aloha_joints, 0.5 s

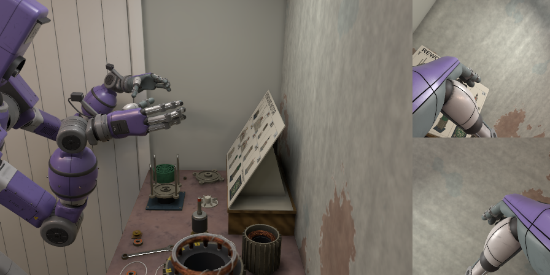R joints 59 -3 15 136 8 -70 79, 545 -237 489, 83 53 17, 52 -85 10, 96, tips 15 -12 123, 21 106 124, 4 106 125, -13 107 122. L joints 54 41 6 109 95 -54 42, 529 196 425, 14 -98 -16, -95 -8 -30, 96, tips 15 12 123, 21 -106 124, 4 -106 125, -13 -107 122. Torso joints 449. Base. Camera 483 -1164 747, 16 92 -35, 98 -18 0
[0.945, 0.722, 0.111, 1.903, 1.661, -0.947, 0.738, 1.00, 0.015, 0.012, 0.123, 0.021, -0.106, 0.124, 0.004, -0.106, 0.125, -0.013, -0.107, 0.122, 1.038, -0.050, 0.258, 2.368, 0.132, -1.217, 1.385, 1.00, 0.015, -0.012, 0.123, 0.021, 0.106, 0.124, 0.004, 0.106, 0.125, -0.013, 0.107, 0.122, 0.449, 0.000, 0.000, 0.000]

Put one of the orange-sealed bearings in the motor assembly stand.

[1.282, 0.774, -0.398, 1.804, 1.673, -0.933, 0.531, 1.00, 0.015, 0.012, 0.123, 0.021, -0.106, 0.124, 0.004, -0.106, 0.125, -0.013, -0.107, 0.122, 1.039, -0.049, 0.259, 2.369, 0.134, -1.219, 1.385, 1.00, 0.015, -0.012, 0.123, 0.021, 0.106, 0.124, 0.004, 0.106, 0.125, -0.013, 0.107, 0.122, 0.449, 0.000, 0.000, 0.000]
